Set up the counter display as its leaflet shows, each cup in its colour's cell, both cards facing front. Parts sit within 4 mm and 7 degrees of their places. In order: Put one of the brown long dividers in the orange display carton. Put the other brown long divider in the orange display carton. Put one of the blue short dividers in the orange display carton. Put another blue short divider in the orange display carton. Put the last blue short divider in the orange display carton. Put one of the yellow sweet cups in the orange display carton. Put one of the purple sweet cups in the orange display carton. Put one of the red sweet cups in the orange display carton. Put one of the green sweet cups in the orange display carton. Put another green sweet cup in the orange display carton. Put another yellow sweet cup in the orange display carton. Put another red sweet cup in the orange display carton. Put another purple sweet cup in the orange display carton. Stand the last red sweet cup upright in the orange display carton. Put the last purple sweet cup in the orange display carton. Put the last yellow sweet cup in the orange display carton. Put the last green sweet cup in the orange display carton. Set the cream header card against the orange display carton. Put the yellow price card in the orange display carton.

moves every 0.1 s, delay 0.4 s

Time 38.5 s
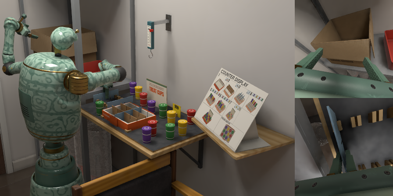C521 R431750903500600500560500420003e457687837 L300652969540540582563553443110e271701913

R502469498
R509463491
R518466482e519481483
R529476471e528487472
R538485463499500499500e533489462
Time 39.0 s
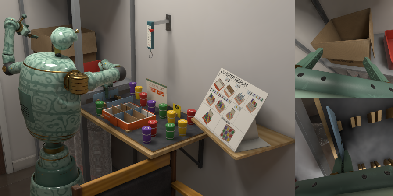C521 R431746903500600500560500420002e458683836 L300652969540540582563553443110e271701913

R540489458e533491457
R538489456e530492455
R534488453500500500500e527493452
R529488450
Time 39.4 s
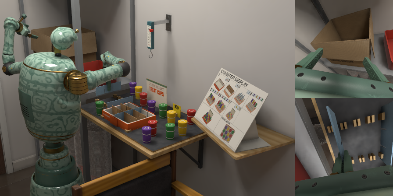C521 R440733894500600501560501420002e469676825 L300652969540540582563553443110e271701913

R522489446
R516490444499500499500
R510489443
R506490443
